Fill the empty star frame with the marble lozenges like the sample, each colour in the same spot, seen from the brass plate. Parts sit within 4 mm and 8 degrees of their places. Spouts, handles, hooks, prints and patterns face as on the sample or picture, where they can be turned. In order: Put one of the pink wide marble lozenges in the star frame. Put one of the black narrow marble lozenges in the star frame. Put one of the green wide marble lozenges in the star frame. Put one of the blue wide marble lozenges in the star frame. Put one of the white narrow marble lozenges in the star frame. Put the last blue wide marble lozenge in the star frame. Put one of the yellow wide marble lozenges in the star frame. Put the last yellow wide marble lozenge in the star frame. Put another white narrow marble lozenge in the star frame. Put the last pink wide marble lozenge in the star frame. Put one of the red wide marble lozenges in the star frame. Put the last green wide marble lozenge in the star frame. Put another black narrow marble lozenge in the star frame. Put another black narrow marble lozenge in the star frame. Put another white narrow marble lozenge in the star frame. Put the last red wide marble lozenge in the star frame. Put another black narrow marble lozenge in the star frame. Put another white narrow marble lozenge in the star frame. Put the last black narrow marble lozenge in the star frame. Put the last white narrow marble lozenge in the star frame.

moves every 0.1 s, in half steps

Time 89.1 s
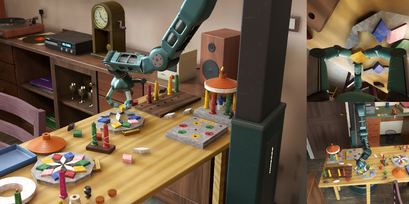C522 R466682695500600500454500411035t500474636i522513636m477513637e510608641

R496506502
hold
hold
R503506500500502500500
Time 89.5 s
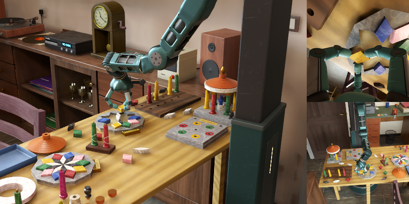C522 R466682695500600500454500411035t500474636i522513636m477513637e509608641

R503510500500504500500
R500514500500504500500
R500518500
R500518500
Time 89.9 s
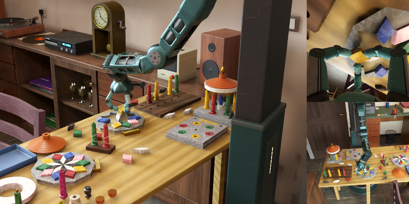C522 R466685695500600500452500412035t500474636i522513636m477513637e508607642

R500514503
hold
hold
Ri493497497m508496496
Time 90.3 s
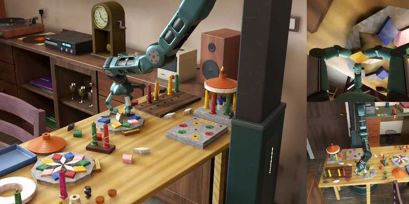C522 R466687696500600500452500412035t500474636i522513636m477513637e507606643

Ri493497497m508496496
Rt500503498i495498497m506497497
Rt500501499i498499499m502499499
Rt500499500i501500500m499500500
Rt500498500i501501500m499501500
Rt500497500i502501500m498501500
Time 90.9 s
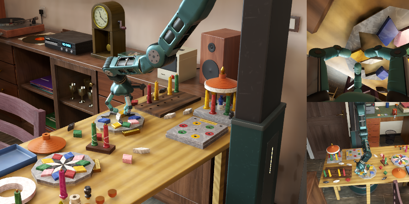C522 R466687696500600500452500412036t500474636i523513636m477513637e507606643

Rt500496500i504502500m497502500
hold
hold
hold
